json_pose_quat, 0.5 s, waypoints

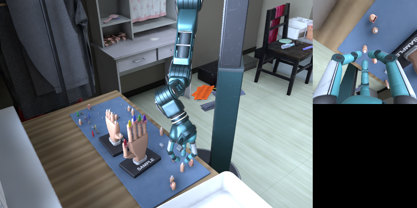R 43 516 78, 0 0 -100, 87 -49 0, 19, tips 0 -18 153, 15 9 152, -15 9 153. Base. Camera -41 1267 783, 19 -82 -53, -98 -20 -4
{"arm": {"position": [0.043, 0.516, 0.078], "rotation": [0.001, 0.864, 0.504, 0.001], "gripper": 0.019, "thumb": [0.000, -0.018, 0.153], "index": [0.015, 0.009, 0.152], "middle": [-0.015, 0.009, 0.153]}, "base": [0.000, 0.000, 0.000]}

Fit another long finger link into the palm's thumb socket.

{"arm": {"position": [0.045, 0.518, 0.051], "rotation": [0.001, 0.866, 0.500, 0.001], "middle": [-0.015, 0.009, 0.152]}}
